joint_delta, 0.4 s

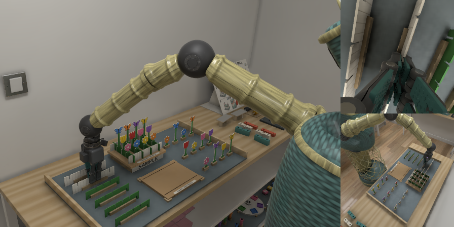R joints 120 -15 11 72 -2 -47 119, 877 45 48, 0 0 -100, -99 16 0, 2. Torso joints 615. Base. Camera 53 749 833, 50 -75 -42, -82 -57 5

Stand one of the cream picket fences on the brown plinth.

R549516516547492497502498 T499 B500500500
